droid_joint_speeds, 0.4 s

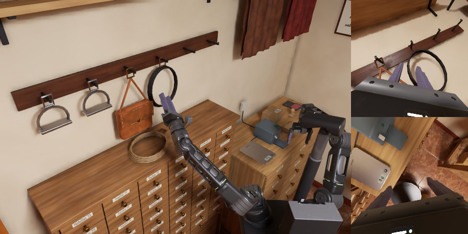R joints -18 25 -12 78 -15 81 10, 548 -198 1068, 0 0 -100, 0 -100 0, 110. L joints -4 -48 -34 83 -135 -27 -128, 202 657 1586, 80 37 46, 60 -49 -64, 40. Torso joints 538. Camera -914 543 2225, 83 5 -56, 5 -100 0

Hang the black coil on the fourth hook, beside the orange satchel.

[0.00, 0.00, 0.00, 0.00, 0.00, 0.00, 0.00, 0.00, -0.01, 0.00, -0.01, 0.00, 0.00, 0.00, -0.01, 0.63, 0.000]
